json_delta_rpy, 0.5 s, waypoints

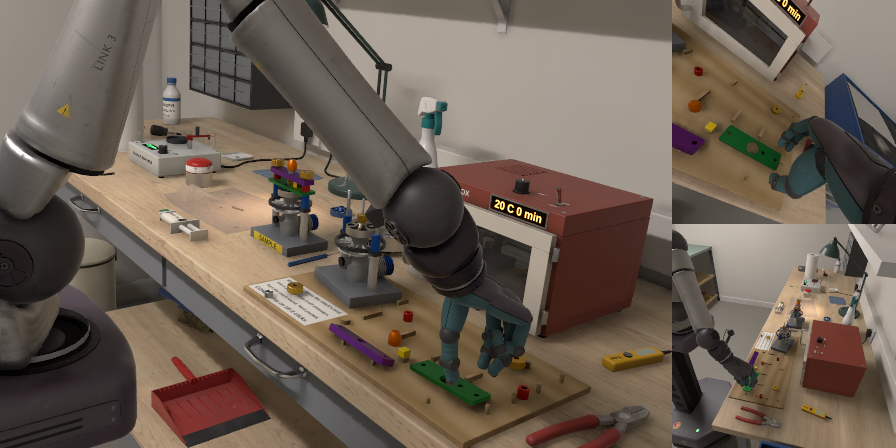R 481 -228 60, 0 0 -100, 100 -7 0, 41, tips 15 19 125, 24 75 126, 7 75 125, -10 40 66, -21 39 60. Base. Camera -97 -702 456, 58 75 -31, 80 -59 7

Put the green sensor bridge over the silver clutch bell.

{"arm": {"position": {"x": 7.8, "y": 2.9, "z": -34.9}, "rotation": {"roll": -5.1, "pitch": 0.9, "yaw": 0.0}, "grip": 0.42, "thumb": {"thumb_x": 0.1, "thumb_y": 0.0, "thumb_z": 0.0}, "index": {"index_x": 0.0, "index_y": 0.1, "index_z": 0.0}, "middle": {"middle_x": 0.0, "middle_y": 0.1, "middle_z": 0.0}, "ring": {"ring_x": 0.0, "ring_y": -0.1, "ring_z": 0.0}, "little": {"little_x": -0.4, "little_y": 0.0, "little_z": 0.0}}}
